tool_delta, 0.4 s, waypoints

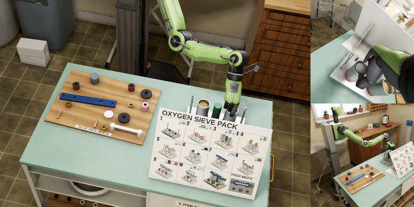R 379 1384 1103, -1 100 -2, -18 -2 -98, 27, tips 15 18 106, 16 76 107, 6 44 66, -10 41 59. Base. Camera 1500, 3 78 63, 100 -4 0

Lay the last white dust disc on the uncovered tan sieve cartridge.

R499504358500500488501t501500500i499500500m500500507r500499506 B500500500
